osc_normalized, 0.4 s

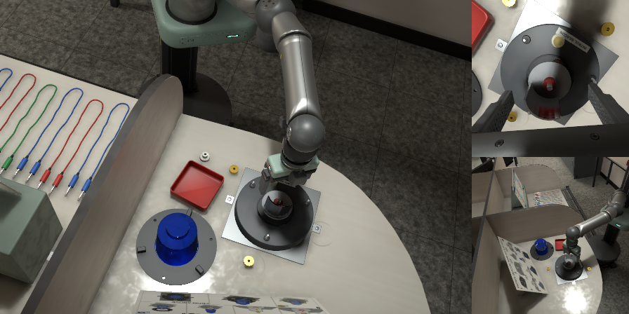R 742 73 144, 0 -1 -100, -6 100 -1, 95. Base. Camera 1218 -300 1169, -47 23 -85, 25 96 12

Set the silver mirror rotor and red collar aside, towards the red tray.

[0.085, -0.015, 0.002, 0.011, 0.002, 0.372, -0.73, 0.000, 0.000, 0.000]
